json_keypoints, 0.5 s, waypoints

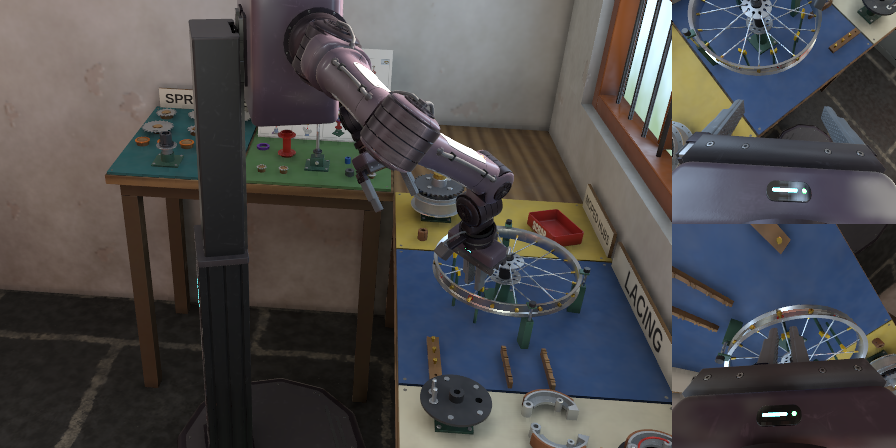R 372 -324 125, 17 20 -96, -48 87 10, 15. L 283 -49 176, 34 -56 -76, -86 -52 0, 110. Base. Camera -195 -1453 952, 21 84 -50, 98 -22 4
{"right": {"points": [351.1, -349.1, 240.8, 380.6, -339.9, 123.5, 363.5, -309.1, 127.0]}, "left": {"points": [242.6, 18.0, 266.9, 227.8, -82.5, 175.7, 339.1, -15.2, 176.3]}, "base": [0.0, 0.0, 0.000]}

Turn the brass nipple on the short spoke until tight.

{"right": {"points": [361.2, -331.7, 231.2, 388.1, -332.6, 112.9, 366.6, -304.4, 113.1]}, "left": {"points": [242.4, 18.1, 266.7, 227.6, -82.5, 175.7, 338.9, -15.3, 176.2]}, "base": [0.1, 0.0, 0.000]}
